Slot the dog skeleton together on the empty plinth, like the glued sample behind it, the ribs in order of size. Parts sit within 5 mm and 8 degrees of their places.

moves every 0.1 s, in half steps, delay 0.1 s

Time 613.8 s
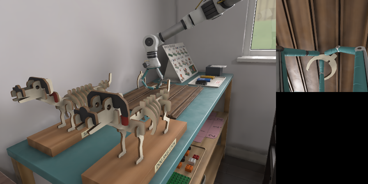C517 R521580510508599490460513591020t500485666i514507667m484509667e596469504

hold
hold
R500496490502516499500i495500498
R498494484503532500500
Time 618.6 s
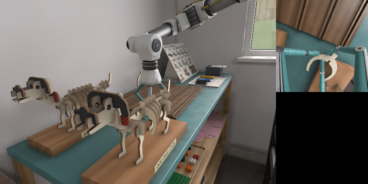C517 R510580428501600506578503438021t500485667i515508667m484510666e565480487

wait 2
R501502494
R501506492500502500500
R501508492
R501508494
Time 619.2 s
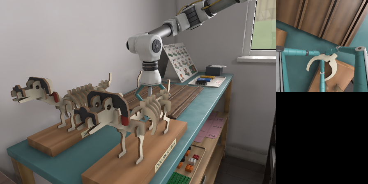C517 R510581428502600506578503437021t500485667i515508667m484510666e565481487

R502506496
R503504498
R503502498
hold
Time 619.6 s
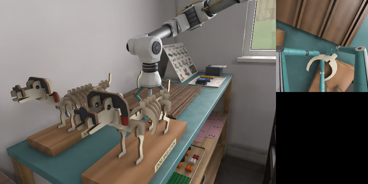C517 R510582427502600506578503437021t500485667i515508667m484510666e564481486

hold
hold
Ri496500498m504499499
Ri499500499m501500500
Rt500499500i501500500m499500500
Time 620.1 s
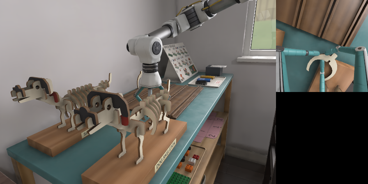C517 R510583427502600506578503437021t500485667i515508667m484510667e564482486

Rt500498500i501501500m499500500
Rt500497500i502501500m499501499
Rt500497500i502502500m498501499
Rt500494500i505503500m495503500
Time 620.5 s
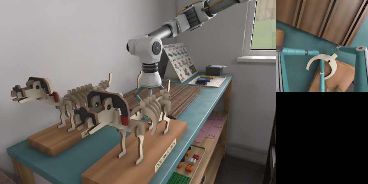C517 R510583427502600506578503437025t500482667i516509667m482511666e564482486

Rt500493500i505503500
Rt500495501m498501501
Ri502501500
hold
Rm499500501
hold
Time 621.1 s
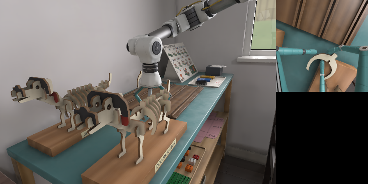C517 R510582427502600506578503437038t500475668i522512667m478513667e564481486

hold
R502492499m499500501
R502486499
R500478497m499500501
R502474499
R501474502
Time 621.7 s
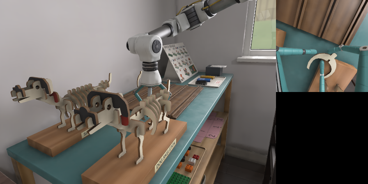C517 R510581427502600506578503437038t500475668i522512667m477513668e565481486

R500478507m501500499
R500478513
R500480520
R500484517e511486512
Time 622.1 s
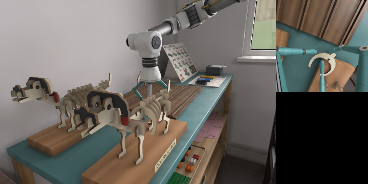C517 R510577429501600506578503437038t500475668i522512667m478513667e565479487

Re506488508
hold
hold
hold
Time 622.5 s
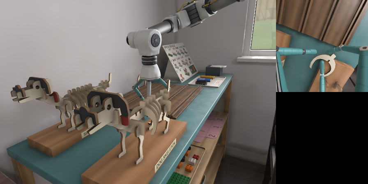C517 R510576431502600506578503437038t500475668i522512667m478513667e566478489

hold
R506490505
R514484515
R523472528
R532464539501498502500
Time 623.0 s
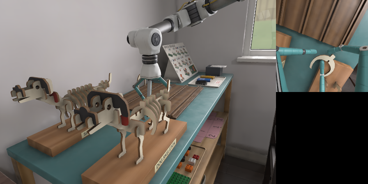C517 R510575432502600506577503437038t500475668i522512667m478513667e567477489

R538458547500486500500
R541456551499472498500
R543456553499460498500
R540456553497454500500
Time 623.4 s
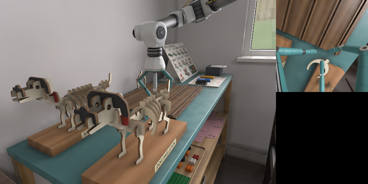C517 R516569440501600506583503444038t500475668i522512667m478513667e574473495

R538458547497452500500
R534460542497450500500
R531466537499450498500
R526470531499454498500
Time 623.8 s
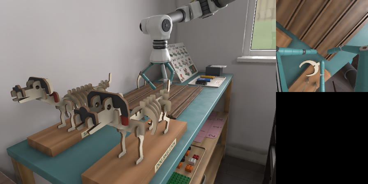C517 R521563448500600504595502467038t500475668i522512667m478513667e585467501

R518480521499466498500
hold
R504494502
R502496499
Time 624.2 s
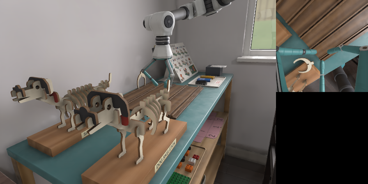C517 R524560451499600504599501485038t500475668i522512667m478513667e590465503

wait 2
Rt500497504i502502504m497501504
Rt500481518i515509518m485508518
Rt500456529i537521530m463521530
Rt500443524i545526525m456526525
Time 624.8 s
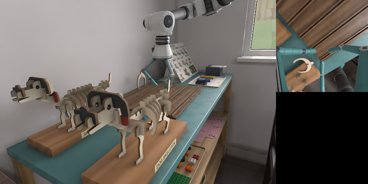C517 R524560451500600504599501485051t500467676i528516675m472516675e591465503

Rt500456511i536521512m464521512
Ri523514502m476514502
Rt500492500
hold
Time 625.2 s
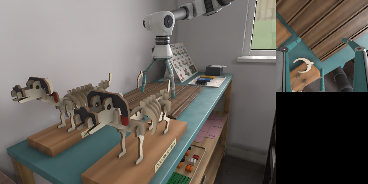C517 R524560451500600504599501485170t500407700i579545700m422545700e591465503

hold
R503496498500490500500t500506500i495497500m505497500
R504496495499480498500t500512500i491494500m510494500
R505494494499472498500t500511500i491494500m510495500
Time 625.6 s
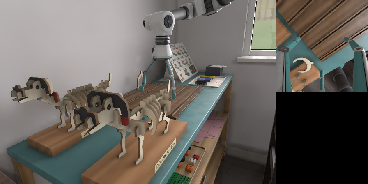C517 R524560451500600504599501488171t500408700i579546700m420546700e591465503

R506494491499470498500t500511499i491495499m509495499
R508492487497468500500t500511500i491495500m509495500
R510492483497468500500t500511500i491495500m510494500
R513490480497466500500t500512500i490494500m510494500
